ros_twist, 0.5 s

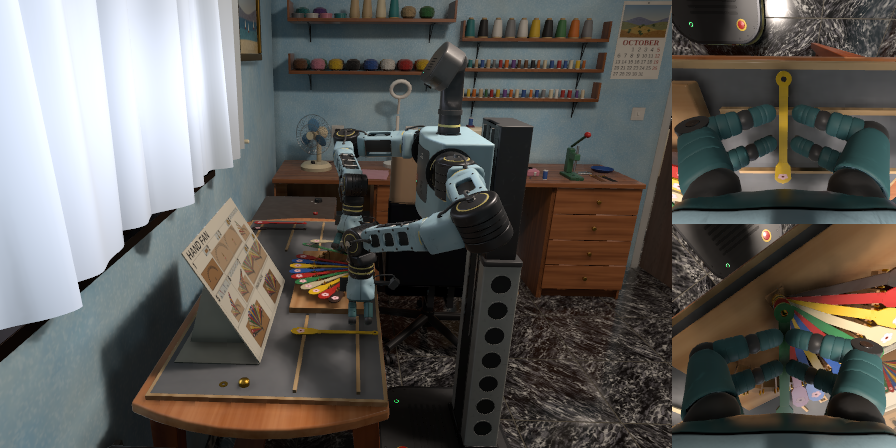R 324 11 88, 7 12 -99, 50 86 14, 1, tips 19 -8 108, 19 9 108, -19 9 109, -19 -9 109. L 293 327 44, 0 0 -100, 0 100 0, 13, tips 19 14 109, 19 -15 109, -19 -15 109, -19 15 109. Base. Camera 320 1376 662, 3 -95 -32, -100 -3 1

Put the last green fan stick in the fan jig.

right_twist: {linear: {x: 0.004, y: -0.002, z: -0.012}, angular: {x: 0.00, y: 0.00, z: 0.00}}
right_gripper: {position: 0.000}
right_thumb: {thumb_x: 0.000, thumb_y: 0.000, thumb_z: 0.000}
right_index: {index_x: 0.000, index_y: 0.000, index_z: 0.000}
right_middle: {middle_x: 0.000, middle_y: 0.000, middle_z: 0.000}
right_ring: {ring_x: 0.000, ring_y: 0.000, ring_z: 0.000}
left_twist: {linear: {x: 0.000, y: 0.000, z: 0.000}, angular: {x: 0.00, y: 0.00, z: 0.00}}
left_gripper: {position: 0.013}
left_thumb: {thumb_x: 0.000, thumb_y: 0.000, thumb_z: 0.000}
left_index: {index_x: 0.000, index_y: 0.000, index_z: 0.000}
left_middle: {middle_x: 0.000, middle_y: 0.000, middle_z: 0.000}
left_ring: {ring_x: 0.000, ring_y: 0.000, ring_z: 0.000}
cmd_vel: {linear: {x: 0.000, y: 0.000}, angular: {z: 0.000}}
